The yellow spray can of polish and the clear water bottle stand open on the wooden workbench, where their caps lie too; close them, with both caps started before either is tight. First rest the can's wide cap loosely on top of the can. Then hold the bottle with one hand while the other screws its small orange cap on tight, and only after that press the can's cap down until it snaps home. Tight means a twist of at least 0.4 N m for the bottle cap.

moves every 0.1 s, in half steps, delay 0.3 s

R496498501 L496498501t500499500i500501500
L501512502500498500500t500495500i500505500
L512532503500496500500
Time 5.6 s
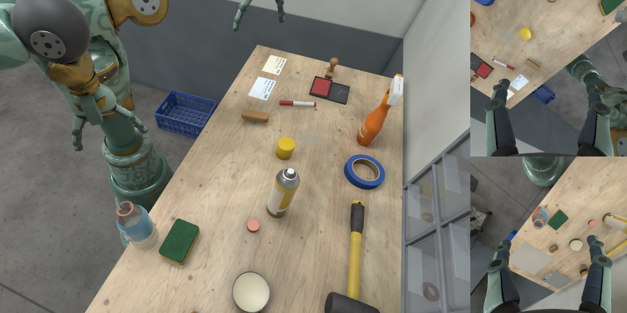C554 R456580316500600500592500539083t500451596i500549597e394547309 L516563376500600500408500461083t500550596i500451597e501531436

L522554501500494500500t500495500i500505500
L531576501500490500500t500496500i500504500
L537590501500488500500t500489502i500517502
L539596501500488498500t500498500i500502500
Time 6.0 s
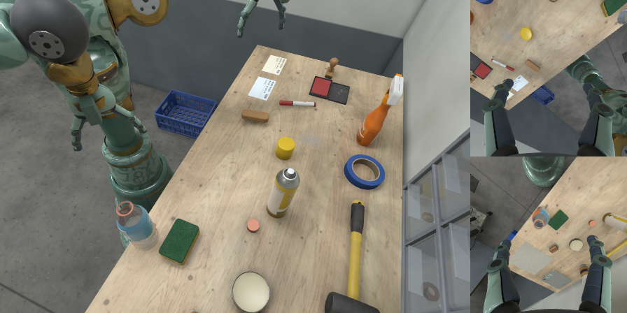C554 R456580316500600500592500539083t500451596i500549597e394547309 L518568376499600500409500459079t500545597i500455597e502533436

L541598502500488498500t500486501i500523500
L541598502500488500500t500504499i500494499
L541598502498486500500
L541596502499486498500
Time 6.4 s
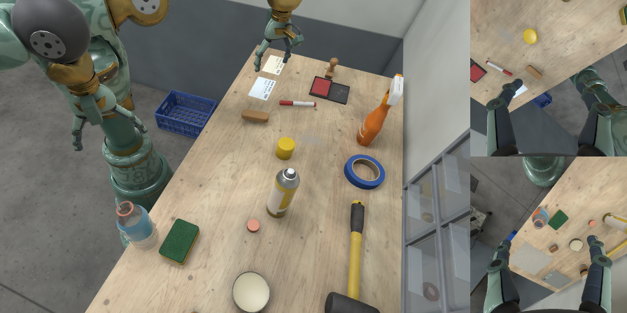C554 R456580316500600500592500539083t500451596i500549597e394547309 L527587375500600500413500451063t500538598i500464598e507540436

L541596502500488498500
L541598502500488500500i500497499
L536598503500488500500
L533594502500488500500
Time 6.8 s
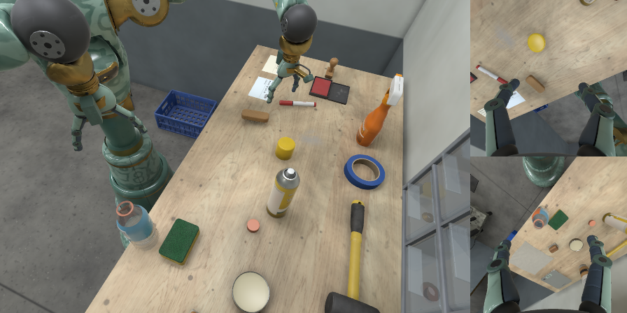C554 R456580316500600500592500539083t500450596i500549597e394547309 L536608375500600500418500443070t500541597i500461598e512548432

L526584502500490500500
L520572503500492498500
L512554501499494498500
L506540501
